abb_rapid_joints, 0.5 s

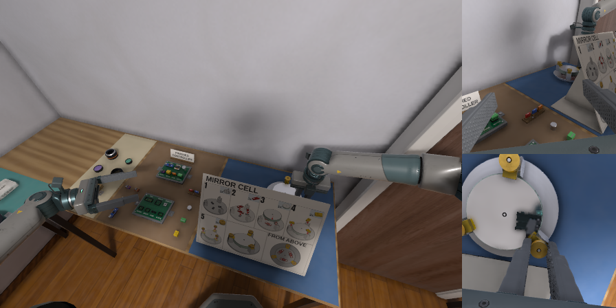R joints 70 45 -104 101 -111 66 73, 545 -264 835, 0 0 -100, -19 -98 0, 23. L joints -9 55 -5 89 -38 61 -87, 503 378 971, 43 -89 -16, -86 -46 22, 128. Torso joints 845. Base. Camera 134 5 1569, 67 3 -74, 5 -100 0
T_ROB_R: MoveAbsJ [70.2,44.8,-104.0,100.9,-110.6,66.1,73.2], vmax, fine, tool0;
T_ROB_R: g_MoveTo 23.4;
T_ROB_L: MoveAbsJ [-8.7,55.1,-4.8,88.7,-38.5,61.2,-87.4], vmax, fine, tool0;
T_ROB_L: g_MoveTo 128.0;
Set_torso [845.2];
Set_base [0.0,0.0,0.0];

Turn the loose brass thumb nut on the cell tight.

T_ROB_R: MoveAbsJ [64.5,45.6,-95.6,101.1,-113.0,70.6,142.7], vmax, fine, tool0;
T_ROB_R: g_MoveTo 0.4;
